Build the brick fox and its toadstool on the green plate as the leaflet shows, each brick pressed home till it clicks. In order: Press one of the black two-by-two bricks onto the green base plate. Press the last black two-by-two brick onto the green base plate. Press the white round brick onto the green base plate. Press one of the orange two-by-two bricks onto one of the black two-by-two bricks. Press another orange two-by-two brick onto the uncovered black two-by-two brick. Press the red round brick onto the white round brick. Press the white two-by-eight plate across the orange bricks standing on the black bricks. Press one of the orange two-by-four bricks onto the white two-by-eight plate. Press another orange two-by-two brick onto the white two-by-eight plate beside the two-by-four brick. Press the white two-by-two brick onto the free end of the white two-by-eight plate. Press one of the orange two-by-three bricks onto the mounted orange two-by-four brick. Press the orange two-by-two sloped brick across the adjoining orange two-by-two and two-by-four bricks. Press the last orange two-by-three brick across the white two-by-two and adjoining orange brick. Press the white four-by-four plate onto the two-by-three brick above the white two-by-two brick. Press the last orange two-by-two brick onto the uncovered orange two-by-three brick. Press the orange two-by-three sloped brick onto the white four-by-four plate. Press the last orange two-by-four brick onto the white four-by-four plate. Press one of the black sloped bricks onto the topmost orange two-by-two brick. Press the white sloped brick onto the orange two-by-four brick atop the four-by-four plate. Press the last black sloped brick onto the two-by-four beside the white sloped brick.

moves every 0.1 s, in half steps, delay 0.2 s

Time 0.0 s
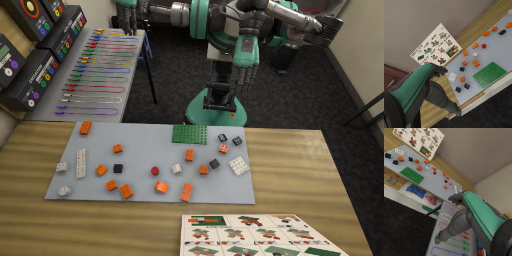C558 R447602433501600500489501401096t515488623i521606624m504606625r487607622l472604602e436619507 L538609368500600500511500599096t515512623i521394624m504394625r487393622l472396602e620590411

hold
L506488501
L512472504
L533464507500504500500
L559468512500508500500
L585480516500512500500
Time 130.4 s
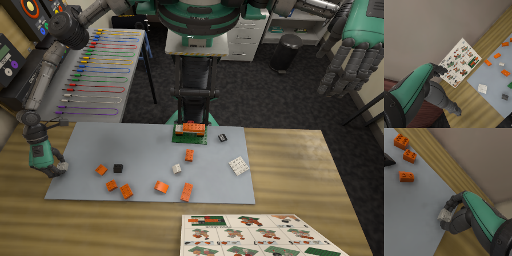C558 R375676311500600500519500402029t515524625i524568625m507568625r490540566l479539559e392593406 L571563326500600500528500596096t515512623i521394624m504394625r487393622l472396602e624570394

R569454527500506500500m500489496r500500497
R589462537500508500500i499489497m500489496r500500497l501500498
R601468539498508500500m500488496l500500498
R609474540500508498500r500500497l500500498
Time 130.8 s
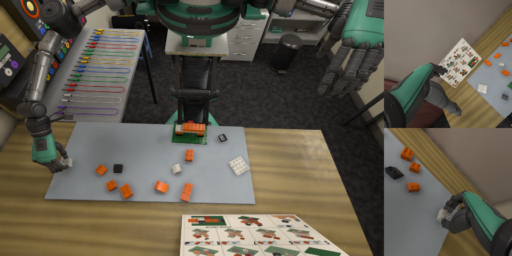C558 R385668315500600500516500401023t515529624i523567625m506567625r490540563l479539556e385584416 L571563326500600500528500596096t515512623i521394624m504394625r487393622l472396602e624570394

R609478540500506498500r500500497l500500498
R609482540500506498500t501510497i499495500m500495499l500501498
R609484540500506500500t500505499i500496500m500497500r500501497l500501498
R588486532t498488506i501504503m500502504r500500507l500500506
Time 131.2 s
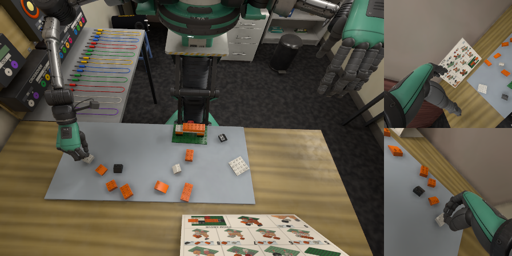C558 R408663324500600500511500401000t517546618i523558622m506555621r490540559l479539554e382580422 L571563326500600500528500596096t515512623i521394624m504394625r487393622l472396602e624570394

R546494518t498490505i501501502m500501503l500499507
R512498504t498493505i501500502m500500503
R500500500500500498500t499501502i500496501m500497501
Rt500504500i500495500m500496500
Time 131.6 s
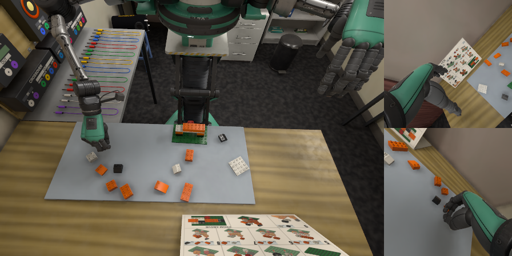C558 R422660329499600500508500400005t515538623i523559625m506556625r490540565l479539559e382580423 L571563326500600500528500596096t515512623i521394624m504394625r487393622l472396602e624570394

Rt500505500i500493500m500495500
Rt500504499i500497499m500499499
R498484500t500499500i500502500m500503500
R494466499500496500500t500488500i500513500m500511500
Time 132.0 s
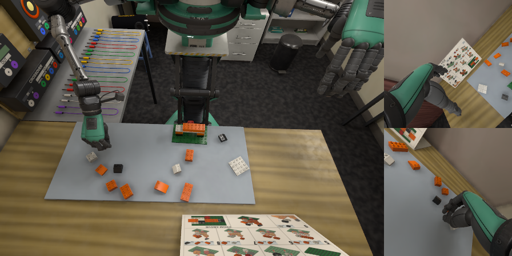C558 R422660329500600500508500400000t515541625i524554626m506552626r490540566l479539560e382580423 L571563326500600500528500596096t515512623i521394624m504394625r487393622l472396602e624570394

R488460496500486500500t501484500i501520500m500516500
R479468495502476500500t500478500i500516500m500519500
R471484491502468500500i500512500m500514500
R465498490500464500500i499506500m500508500
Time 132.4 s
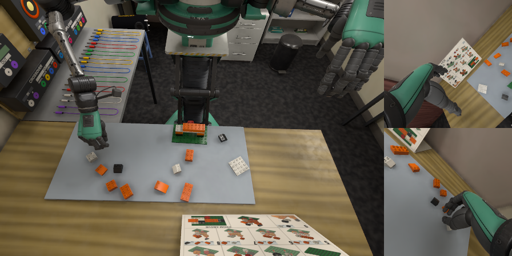C558 R420654329500600500518500402027t515527625i524570626m506568625r490540566l479539560e381577425 L571563326500600500528500596096t515512623i521394624m504394625r487393622l472396602e624570394

R461510488500460500500t500497500
R459514487500460500500
R459516487500460500500
R459518487500460500500
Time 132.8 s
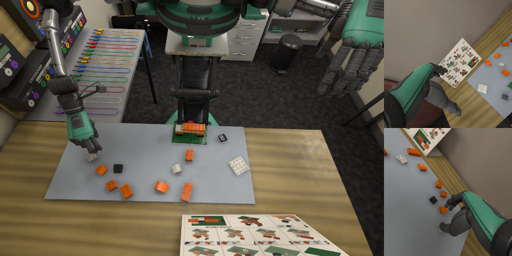C558 R412655326500600500543500410043t515518625i523576626m506576625r490540566l479539560e382577423 L571563326500600500528500596096t515512623i521394624m504394625r487393622l472396602e624570395

R463520488500462500500
R467520489500466500500
R473524492500474500500
R479530495500484500500
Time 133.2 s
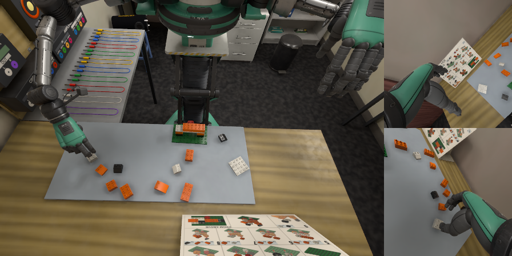C558 R404659323500600500566500425043t515518625i523576626m506576625r490540566l479539560e384582418 L571563326500600500528500596096t515512623i521394624m504394625r487393622l472396602e624570395

R486528496500492502500
R492520499
R498508500
R500502500500500500500
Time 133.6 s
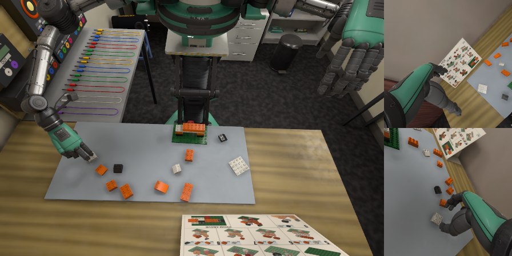C558 R401664322500600500571500430043t515518625i523576626m506576625r490540566l479539560e386586414 L571563326500600500528500596096t515512623i521394624m504394625r487393622l472396602e624570395

hold
hold
hold
R502522500500506500500
R502546500500512500500
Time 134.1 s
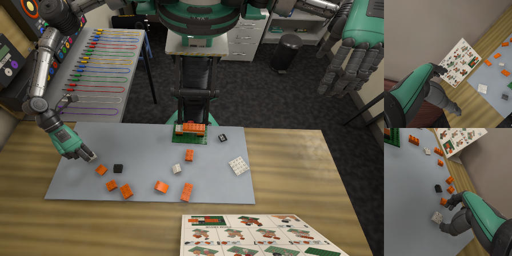C558 R401665322500600500571500430043t515518625i523576626m506576625r490540566l479539560e386586414 L571563326500600500528500596096t515512623i521394624m504394625r487393622l472396602e624570394

R502554502
R500546500500504500500
R500534500
R500520500
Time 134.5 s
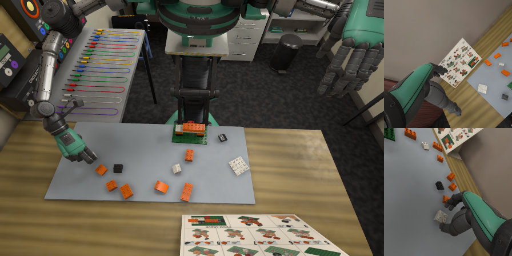C558 R401673322500600500567500426043t515518625i523576626m506576625r490540566l479539560e388590413 L571563326500600500528500596096t515512623i521394624m504394625r487393622l472396602e624570394

R500508500
hold
hold
hold
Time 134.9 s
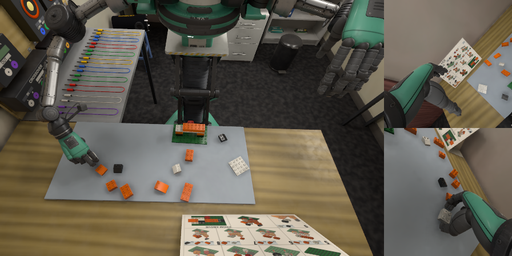C558 R401677322500600500567500426043t515518625i523576626m506576625r490540566l479539560e389592412 L571563326500600500528500596096t515512623i521394624m504394625r487393622l472396602e624570394

R500500500t500507500i500494500m500495500
R500502500
Ri500494500m500495500
Rt500505500i500493500m500495500
Rt500505500i500494500m500495500
Rt500500499i500498500m500495500
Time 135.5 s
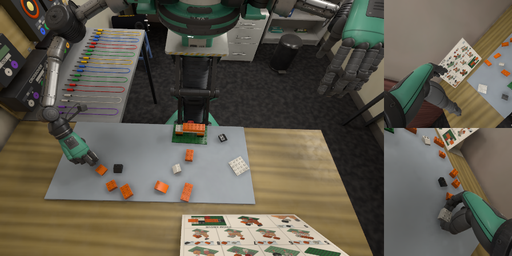C558 R401677322500600500567500426030t515524625i523569626m506570625r490540566l479539560e389592412 L571563326500600500528500596096t515512623i521394624m504394625r487393622l472396602e624570394

Rt501506498i500496498m500498499
R502496502t501516496i499492498m500495498r500501498l500500498
R508480503t502525493i499489497m500492496r500500497l501500497
R517462507500504500500t502525493i499488497m499491496
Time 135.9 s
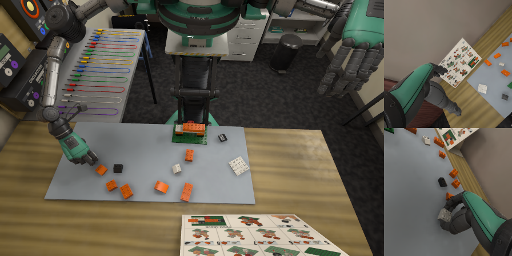C558 R401677322500600500567500426028t515524624i524567626m506568625r490540566l479539560e389592412 L571563326500600500528500596096t515512623i521394624m504394625r487393622l472396602e624570394

R540450515500516500500i498487496m499489496r500500497l501501497
R563450524500526500500r500500497
R586456530500528500500t503523493l500500498
R598464536500528500500r500500497l500500498
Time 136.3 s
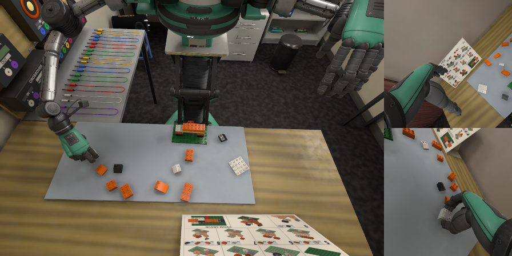C558 R407670324500600500561500421026t515526624i524567626m506568625r490540562l479540556e384585418 L571563326500600500528500596096t515512623i521394624m504394625r487393622l472396602e624570394

R605472537500528500500
R607476538500526498500r499501497l500501498
R607480538500524498500e501500496
R605480537498522498500
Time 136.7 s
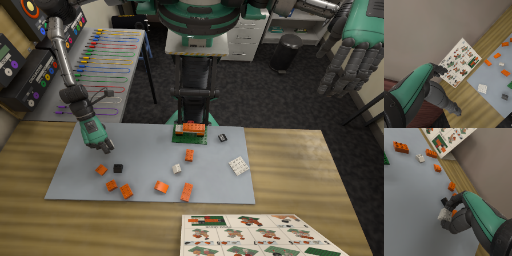C558 R427663332499600500545501411026t515526624i523567626m506567625r491540559l479540554e382580423 L571563326500600500528500596096t515512623i521394624m504394625r487393622l472396602e624570394

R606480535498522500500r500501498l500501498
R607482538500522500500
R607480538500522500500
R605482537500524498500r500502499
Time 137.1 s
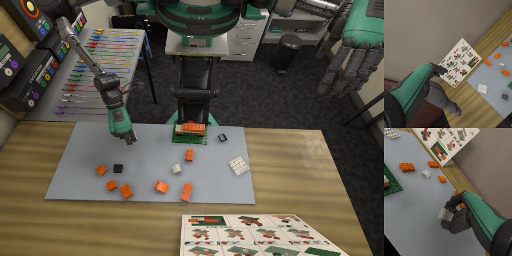C558 R450659340500600500530500405026t515526624i523567626m506567625r490541557l478541552e384585419 L571563326500600500528500596096t515512623i521394624m504394625r487393622l472396602e624570394

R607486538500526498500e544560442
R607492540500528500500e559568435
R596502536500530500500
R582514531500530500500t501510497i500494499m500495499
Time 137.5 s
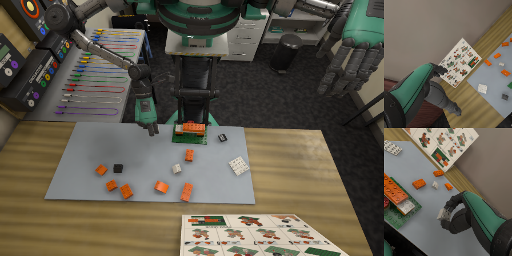C558 R472655348501600500513500401019t515531623i523564625m506565624r490543556l478541551e393597407 L571563326500600500528500596096t515512623i521394624m504394625r487393622l472396602e624570394

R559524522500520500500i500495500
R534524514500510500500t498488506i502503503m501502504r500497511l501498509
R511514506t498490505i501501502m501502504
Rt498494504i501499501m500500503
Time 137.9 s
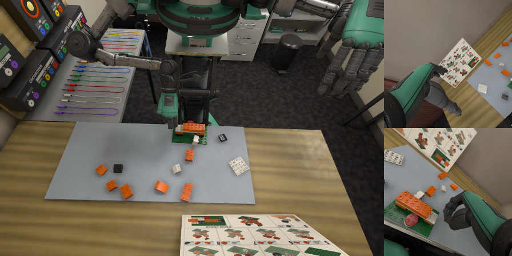C558 R487658354500600500496500400000t517546620i523556624m506556622r490543556l478541551e405609400 L571563326500600500528500596096t515512623i521394624m504394625r487393622l472396602e624570395

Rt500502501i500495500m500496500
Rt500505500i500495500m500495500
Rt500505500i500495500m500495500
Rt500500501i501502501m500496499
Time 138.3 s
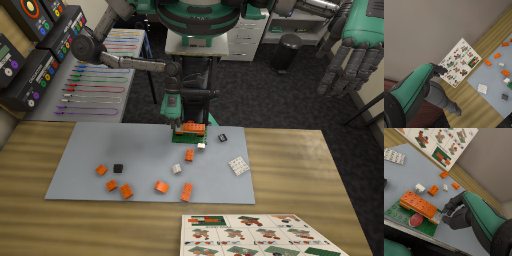C558 R488659354500600500495500400001t515539624i524555625m506556625r490540566l479539560e406609400 L571563326500600500528500596096t515512623i521394624m504394625r487393622l472396602e624570395

Rt499485503i500518504m499490490
Rt499473503i497537503m499486471
Rt500456499i494542499m499491458
Rt502464497i492533495m501500463
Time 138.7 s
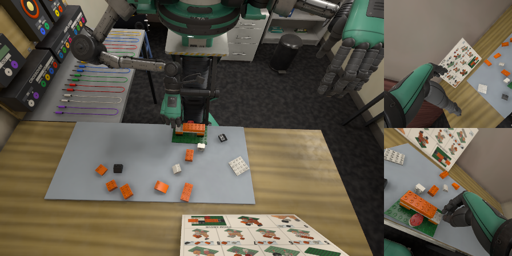C558 R488659354500600500495500400006t515534626i525563629m506547619r490540566l479539560e406609400 L571563326500600500528500596096t515512623i521394624m504394625r487393622l472396602e624570395

Rt501472495i495520495m501503480
Ri496510497
Rm500502496
hold
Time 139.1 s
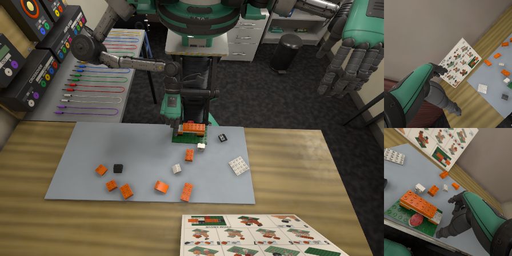C558 R488659354500600500495500400066t515491624i517603625m506542577r490540566l479539560e406609400 L571563326500600500528500596096t515512623i521394624m504394625r487393622l472396602e624570395

hold
Rt500499500
Rt500501501i500497501
R509494495t500512502i500489502
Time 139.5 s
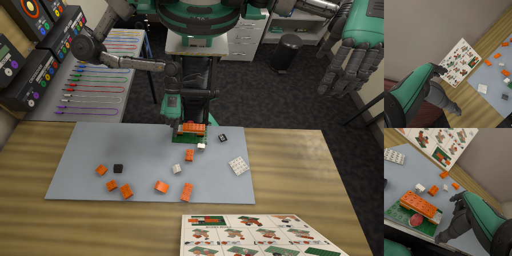C558 R488659354500600500495500400072t515488623i515605624m506544574r490540566l479539560e406609400 L571563326500600500528500596096t515512623i521394624m504394625r487393622l472396602e624570395

R520484487500496502500t500517501i500484501
R528482480499488504500t500512501i500486501
R528486480499476508500t500507500i499490500
R527492482500468510500i499489500
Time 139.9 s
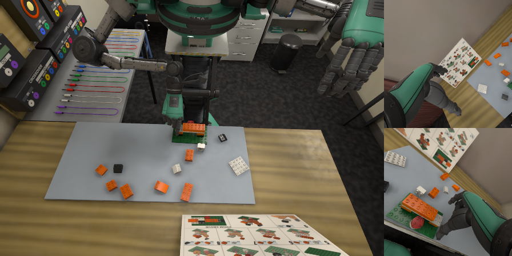C558 R492657352498600500501500400048t515503627i515589626m506544574r490540566l479539560e408609397 L571563326500600500528500596096t515512623i521394624m504394625r487393622l472396602e624570395

R525496484500464512500t500501498i500490500
R525498486498464512500t500507499i500497499
R525496486496462510500t500511500i500496500
R525496486496462510500t500511500
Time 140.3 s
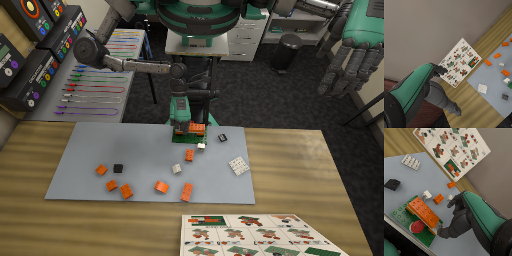C558 R496656348491600498524500403041t515505624i515579626m506544574r490540566l479539560e411608393 L571563326500600500528500596096t515512623i521394624m504394625r487393622l472396602e624570395

R525496486496462512500t500502500i500494500r500500499e507482479
R525496484494464511500t501508499i502487498m500500498r500500497l500500498e507482479
R525498484494464509500t500502500i501500500m500500501r500500499l500499500e507484481
R525498486494462509500t500506500i500497500m501500500
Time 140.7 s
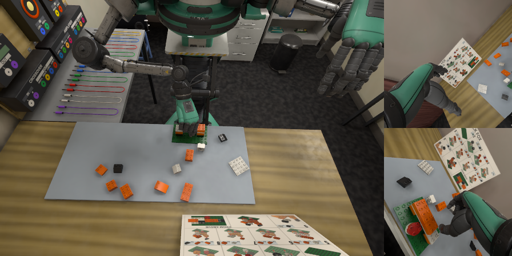C558 R501655345484598491549500413029t515514624i515573625m506544573r490540565l479539559e413604389 L571563326500600500528500596096t515512623i521394624m504394625r487393622l472396602e624570395

R525496486492462509500t500499500i499507501m500500502r500500502l500500501
R523496485491462509500t500499500r500500501
R522500487493462507500
R520502489491464507500
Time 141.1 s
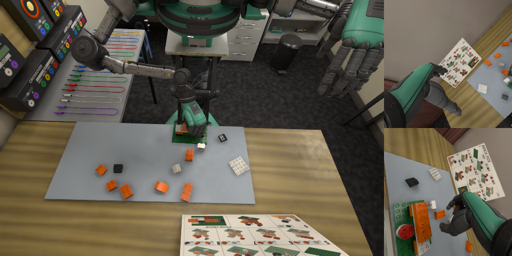C558 R506655342482597482571500430027t515518624i515575626m506544574r490540566l479539560e415602385 L571563326500600500528500596096t515512623i521394624m504394625r487393622l472396602e624570394

R520504489491464507500
R518506491491462507500
R516508490491462505500
R511512494489462504500e497482493
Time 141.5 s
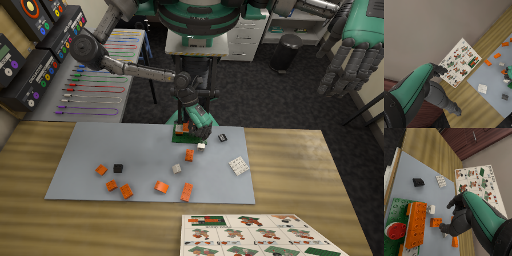C558 R511656339484594469589500455028t515517624i515577626m506544575r490540566l479539560e415599383 L571563326500600500528500596096t515512623i521394624m504394625r487393622l472396602e624570394

R509514493489462504500
R509518495489464502500
R509522495489468502500
R507528495492476501500
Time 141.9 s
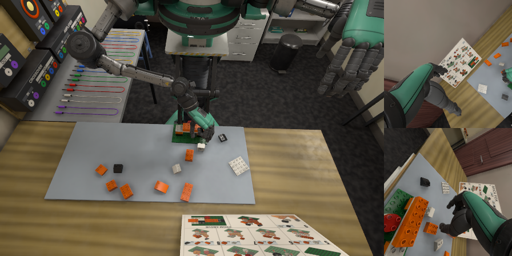C558 R513659337490591460597500477028t515517624i515577626m506544575r490540566l479539560e415596382 L571563326500600500528500596096t515512623i521394624m504394625r487393622l472396602e624570395

R505534495496484501500
R504532499498492500500
R502522500
R500512500
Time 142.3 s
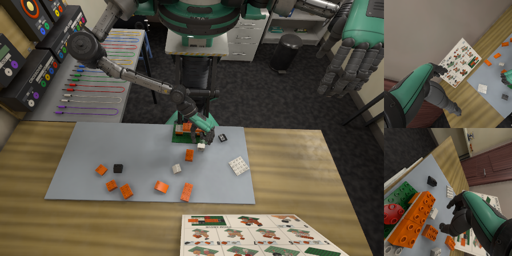C558 R515665336495589455599500490028t515517624i515577626m506544575r490540566l479539560e416597382 L571563326500600500528500596096t515512623i521394624m504394625r487393622l472396602e624570395

hold
hold
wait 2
R499512504508502499500
R499526508514504498500
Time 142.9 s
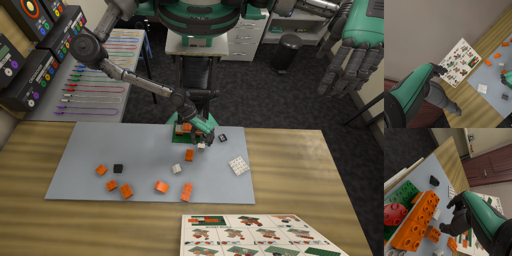C558 R515667336496589455599500490028t515517624i515577626m506544575r490540566l479539560e416598382 L571563326500600500528500596096t515512623i521394624m504394625r487393622l472396602e624570395

R499534508
R501536508506500499500
R499530504
R500520502
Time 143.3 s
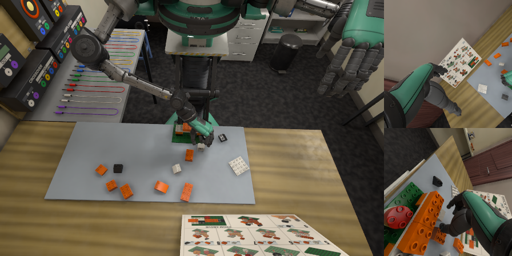C558 R515672337495592461599500488028t515517624i515577626m506544575r490540566l479539560e418600382 L571563326500600500528500596096t515512623i521394624m504394625r487393622l472396602e624570395

R500510500
hold
hold
R500500500t500503500i500497500
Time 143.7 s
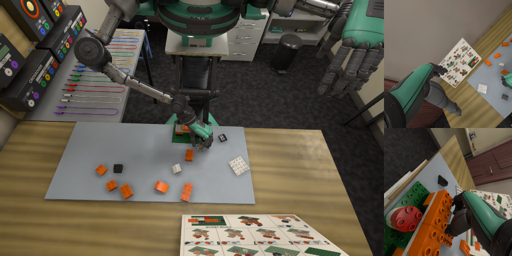C558 R515676338496592462599500488028t515517624i515577626m506544575r490540566l479539560e418601383 L571563326500600500528500596096t515512623i521394624m504394625r487393622l472396602e624570395

Rt500505500i500495500
Rt500505500i500495500
R500500500t500504500i500494500
Rt500504500i500494500
Rt500504500i500494500
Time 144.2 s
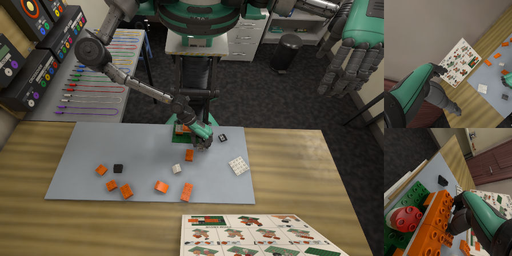C558 R515676338496592462599500488020t515522624i515571626m506544575r490540566l479539560e418601383 L571563326500600500528500596096t515512623i521394624m504394625r487393622l472396602e624570395

Rt500504500i500494500
R498496502t500501500i500498499
R494480501502502500500t500505499i500494498m500500499r500500499l500500499
R489464502506500499500t500509498i501490497m500500497r500500497l501500497
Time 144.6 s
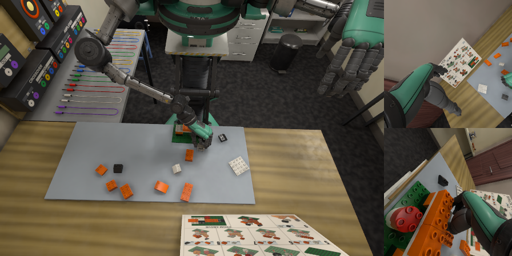C558 R514676338496592462599500488017t515524625i515568626m506544575r490540566l479539560e418601383 L571563326500600500528500596096t515512623i521394624m504394625r487393622l472396602e624570395

R480462501516500499500t501512497i501489497
R473470502527498498500m500500497r500500497
R465478501533500497500i502489497m500500497r500500497l501500498e486444484
R461486502537500496500m500500497l500500498
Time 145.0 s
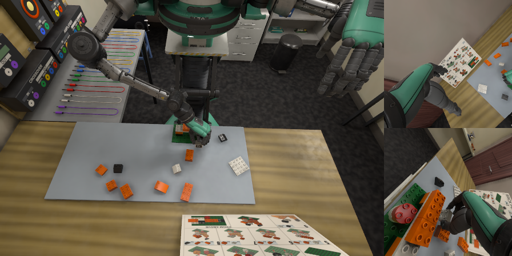C558 R510669339497597475599500488015t515525624i515567625m506544571r490540563l479539557e415594381 L571563326500600500528500596096t515512623i521394624m504394625r487393622l472396602e624570395

R457492503539500496500m500500497r500500497l500500498
R453496505539500496500m500500497r500500497l500500498
R448498506539500494500
R444502509539500494500m500500497r500501497l500501498
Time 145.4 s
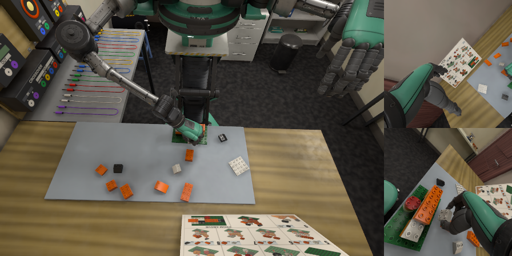C558 R501668340500600501599501488015t515525624i516567625m506544567r490540559l479539554e412587381 L571563326500600500528500596096t515512623i521394624m504394625r487393622l472396602e624570395

R442506509537498496500
R440506509537498496500m500500497l500501498
R440506509539500496500e501510504
R442506509539500496500m500501498r499501499l500501499e506510499
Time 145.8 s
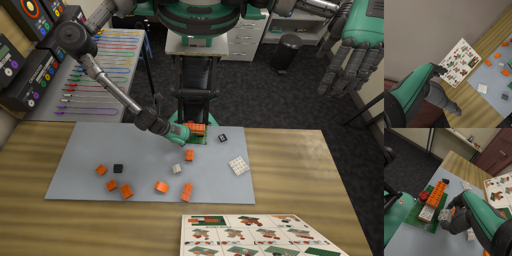C558 R490668342503597525599500489015t515525624i516567625m506544565r490541557l479540552e409591384 L571563326500600500528500596096t515512623i521394624m504394625r487393622l472396602e624570395

R446508508537500496500e513514496
R448512508537498496500e519520493
R452512506539498496500r500502499l500501500e530520489
R457516505539498498500
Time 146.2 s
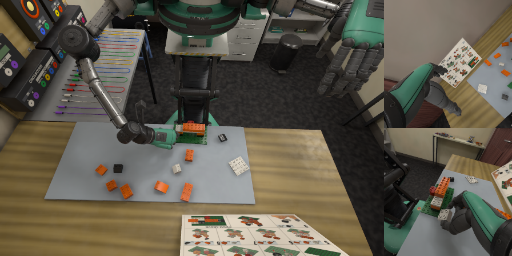C558 R478669345506586550599500489016t515525624i516567625m506545563r490542556l478541551e411594384 L571563326500600500528500596096t515512623i521394624m504394625r487393622l472396602e624570395

R463518504535500498500
R469520505529500497500
R475526506520500499500
R479530505512498500500
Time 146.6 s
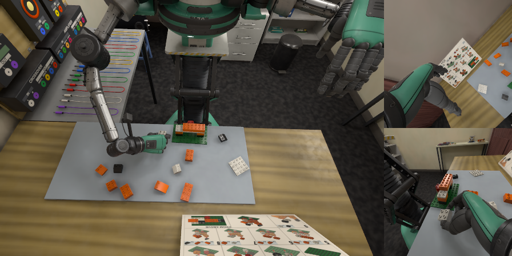C558 R470673346508571570599499489016t515525624i516567625m506545563r490543556l478542551e420599381 L571563326500600500528500596096t515512623i521394624m504394625r487393622l472396602e624570395

R488526502
R494516501502500500500t500504499i500495499
R493516503t499504499i500494499
Rt498505499i499493499
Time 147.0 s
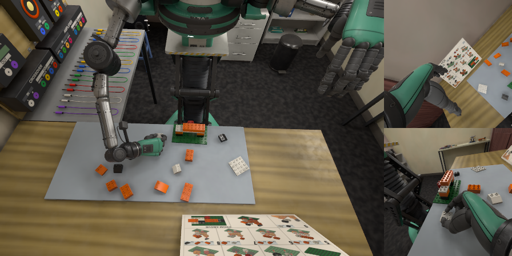C558 R468676347509567574599499490008t518531623i517562624m506545563r490543556l478542551e427603379 L571563327500600500528500596096t515512623i521394624m504394625r487393622l472396602e624570395

hold
hold
R495508503i500494498
R495502503t498501500i499499499m500500502r500499502l500499501
R495500503t498493501i499507501m500500504r500498506l501497503
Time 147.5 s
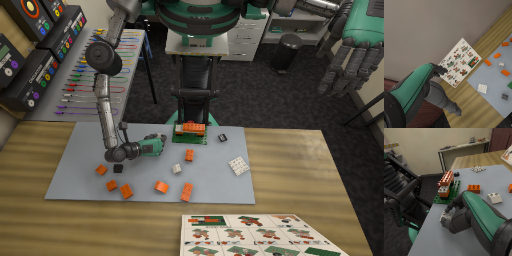C558 R468676347509566574599498490007t517531623i517561624m506545563r490543556l478542551e427603379 L571563327500600500528500596096t515512623i521394624m504394625r487393622l472396602e624570395

R496500501t498488501i498513501m500499509r500499506l501498505
R498498502t499486501i499513501m500499505r500498508
R500494502t499492500i499512500m500500503r500499505l500500503
R500478500496500501500t500497500m500500502
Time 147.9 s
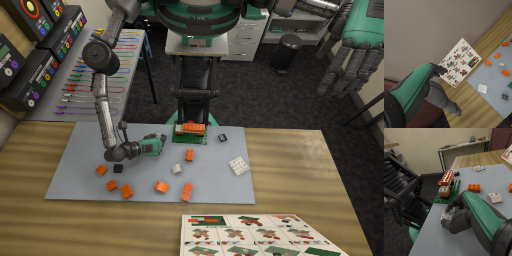C558 R467675347508566574599499490018t515523624i515570625m506544569r490541561l479540555e425602380 L571563326500600500528500596096t515512623i521394624m504394625r487393622l472396602e624570394

R500464500491500503500i500501500m500500504r500500502l500500502
R500462500481500503500i500498500r500500501e441462515
R500466502473500504500l500500502e436458520
R499470504467500503500
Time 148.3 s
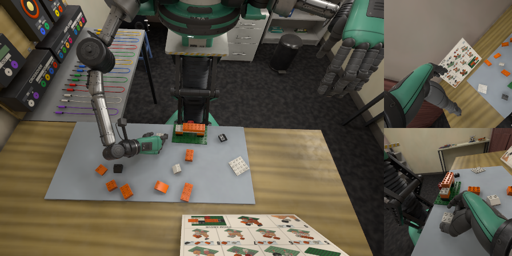C558 R468670347507570571599500490028t515518624i515577625m506544573r490540566l478540558e417597382 L571563326500600500528500596096t515512623i521394624m504394625r487393622l472396602e624570395

R499474506465500502500
R501478506463500502500
R501480506463500504500l501499501
R499484506463500504500
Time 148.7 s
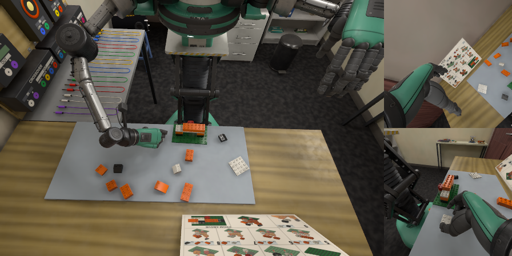C558 R468665347505585553599500490027t515518624i515576625m506544574r490540566l478540559e404590388 L571563326500600500528500596096t515512623i521394624m504394625r487393622l472396602e624570395

R499488508463500502500
R501490508463500502500
R501490508463500504500e468476535
R501492508465500504500e473478532
